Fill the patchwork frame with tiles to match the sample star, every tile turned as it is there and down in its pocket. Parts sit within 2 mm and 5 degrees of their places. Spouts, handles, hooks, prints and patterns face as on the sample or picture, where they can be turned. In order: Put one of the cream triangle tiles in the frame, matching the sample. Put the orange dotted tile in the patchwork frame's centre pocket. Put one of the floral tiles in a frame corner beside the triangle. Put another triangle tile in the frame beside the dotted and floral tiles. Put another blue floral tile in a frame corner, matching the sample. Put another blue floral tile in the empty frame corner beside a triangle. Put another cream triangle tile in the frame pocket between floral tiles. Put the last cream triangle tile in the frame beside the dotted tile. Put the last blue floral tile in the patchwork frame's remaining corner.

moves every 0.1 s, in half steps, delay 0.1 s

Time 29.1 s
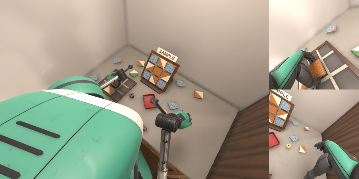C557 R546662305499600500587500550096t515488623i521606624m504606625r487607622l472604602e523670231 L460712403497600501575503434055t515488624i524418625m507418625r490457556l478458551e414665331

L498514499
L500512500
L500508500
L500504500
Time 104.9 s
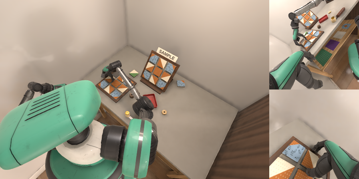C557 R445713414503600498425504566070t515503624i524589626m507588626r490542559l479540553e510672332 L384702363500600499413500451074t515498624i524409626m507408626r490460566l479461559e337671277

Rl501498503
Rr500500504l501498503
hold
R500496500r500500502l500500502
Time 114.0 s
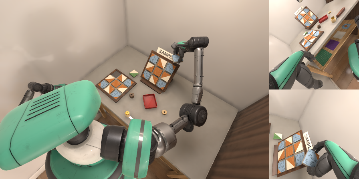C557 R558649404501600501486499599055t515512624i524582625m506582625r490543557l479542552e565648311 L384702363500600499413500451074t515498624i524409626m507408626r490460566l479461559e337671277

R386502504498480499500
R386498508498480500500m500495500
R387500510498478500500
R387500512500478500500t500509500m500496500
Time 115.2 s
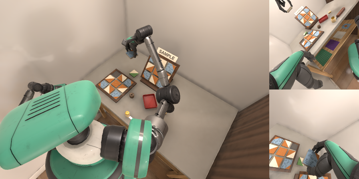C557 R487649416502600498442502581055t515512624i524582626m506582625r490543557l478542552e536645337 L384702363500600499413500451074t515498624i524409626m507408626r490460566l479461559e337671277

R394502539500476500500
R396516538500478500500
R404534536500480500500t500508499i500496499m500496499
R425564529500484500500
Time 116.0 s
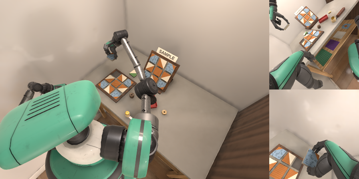C557 R457673426503600498425503566055t515512624i524582625m506582625r490543556l478542551e513647343 L384702363500600499413500451074t515498624i524409626m507408626r490460566l479461559e337671277

R502616501e508552484
R500614502e504544484
R500610502
R500602502
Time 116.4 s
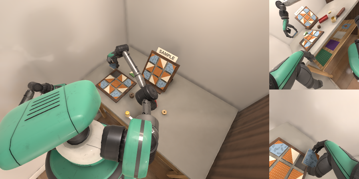C557 R458697427503600498425503566055t515512624i524582625m506582625r490543556l478542551e514657340 L384702363500600499413500451074t515498624i524409626m507408626r490460566l479461559e337671277

R500584502
R500562500
R500540500
R500518500
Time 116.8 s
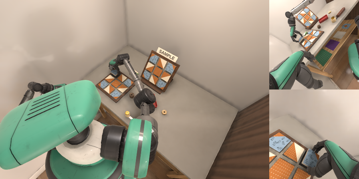C557 R457711427502600498425503566055t515512624i524582625m506582625r490543556l478542551e511662338 L384702363500600499413500451074t515498624i524409626m507408626r490460566l479461559e337671277

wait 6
R500500500
hold
hold
hold
R500506500499500496500
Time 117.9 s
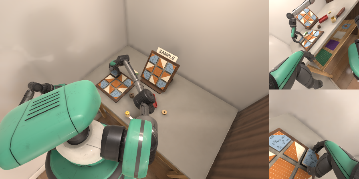C557 R457712427502600498425503566055t515512624i524582625m506582625r490543556l478542551e511662338 L384702363500600499413500451074t515498624i524409626m507408626r490460566l479461559e337671277

R500514502500500494500
R500516502
R500514500
R500512500
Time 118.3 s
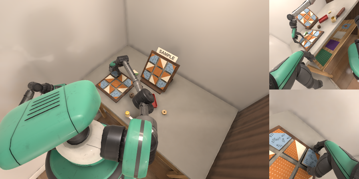C557 R458715427505600498425505566055t515512624i524582625m506582625r490543556l478542551e510662338 L384702363500600499413500451074t515498624i524409626m507408626r490460566l479461559e337671277

R500508500
hold
R500500500
hold
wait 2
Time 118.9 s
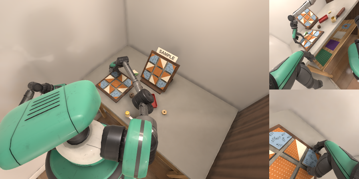C557 R458716427505600498425505566055t515512624i524582625m506582625r490543556l478542551e509662338 L384702363500600499413500451074t515498624i524409626m507408626r490460566l479461559e337671277

Rt501507500i500497500m500497500l501500501
R498498500t500502500i500499500m500499500l500500501
R497500503t500499500i500501500m500501500l499500500
Rt500499500i500501500m500501500l500500499
R500498500t500498500i500502500m500502500
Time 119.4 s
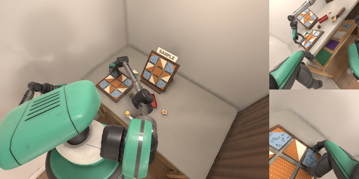C557 R457716427505600498425505566058t515510624i524582625m506583625r490543556l477542551e509662338 L384702363500600499413500451074t515498624i524409626m507408626r490460566l479461559e337671277

R500492500t500498500i500503500m500503500
R500488500i500503500
R500478498t500493500i500507500m500507500r500498503l501498502
R500472498t500494500r500499503l501498505
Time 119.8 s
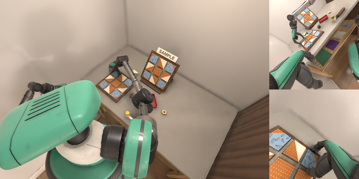C557 R457714427505600498425505566065t515506624i524587625m506587625r490543557l478541551e509661338 L384702363500600499413500451074t515498624i524409626m507408626r490460566l479461559e337671277

R500480500r500498507l500499504
R500492500l500499502
Rr500500503l500500503
Rr500500502
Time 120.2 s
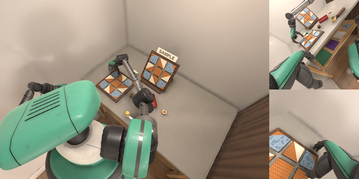C557 R457711427505600498425505566073t515502624i524591625m506591625r490541563l478539556e510661338 L384702363500600499413500451074t515498624i524409626m507408626r490460566l479461559e337671277

R502498500r500500502l500501503
R501490498l500500502
R505482495
R513468484l501499501
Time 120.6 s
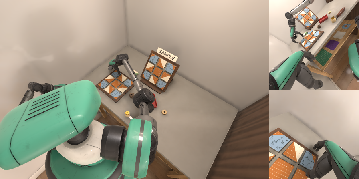C557 R457709427505600499425505566074t515502624i524591625m506591625r490541565l478540559e511661338 L384702363500600499413500451074t515498624i524409626m507408626r490460566l479461559e337671277

R520456474500500502500r500499501
R531446466501500504500
R537444460501500506500
R536448462
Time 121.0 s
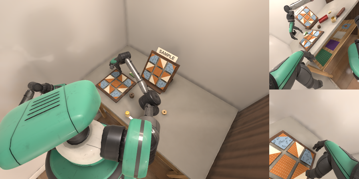C557 R463699421503600500425502566074t515502624i524591625m506591625r490540566l479539559e522664335 L384702363500600499413500451074t515498624i524409626m507408626r490460566l479461559e337671277

R529458466499498504500
R517470477
R511482487
R505492495
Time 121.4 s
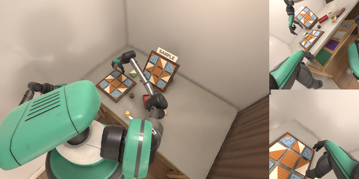C557 R468692416501600500425500566074t515502624i524591625m506591625r490540566l479539559e528665332 L384702363500600499413500451074t515498624i524409626m507408626r490460566l479461559e337671277

hold
hold
hold
hold
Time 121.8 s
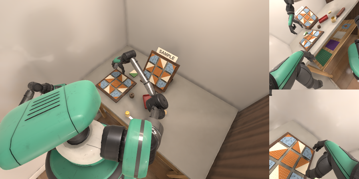C557 R468692415501600500425501566074t515502624i524591625m506591625r490540566l479539559e529665333 L384702363500600499413500451074t515498624i524409626m507408626r490460566l479461559e337671277

hold
hold
hold
hold
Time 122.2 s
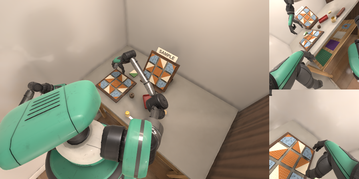C557 R468692415501600500425501566074t515502624i524591625m506591625r490540566l479539559e529665333 L384702363500600499413500451074t515498624i524409626m507408626r490460566l479461559e337671277

done
